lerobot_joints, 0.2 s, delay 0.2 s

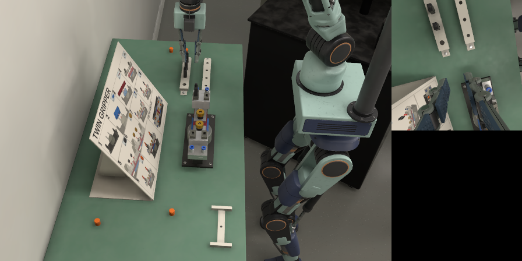R joints -28 22 -46 112 19 55 62, 451 -79 199, -1 0 -100, -100 -1 1, 28. Torso joints 418. Base. Camera 360 1154 1144, 4 -69 -73, -100 -7 1
{"j1.pos": -27.8, "j2.pos": 21.8, "j3.pos": -45.8, "j4.pos": 111.7, "j5.pos": 18.8, "j6.pos": 54.7, "j7.pos": 62.0, "grip.pos": 20, "t1.pos": 417.5, "forward.pos": 0.0, "left.pos": 0.0, "turn_left.pos": 0.0}

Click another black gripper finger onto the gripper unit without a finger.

{"j1.pos": -12.6, "j2.pos": 32.1, "j3.pos": -41.5, "j4.pos": 106.5, "j5.pos": 26.1, "j6.pos": 51.4, "j7.pos": 48.0, "grip.pos": 20, "t1.pos": 417.3, "forward.pos": 0.1, "left.pos": 0.1, "turn_left.pos": 0.0}
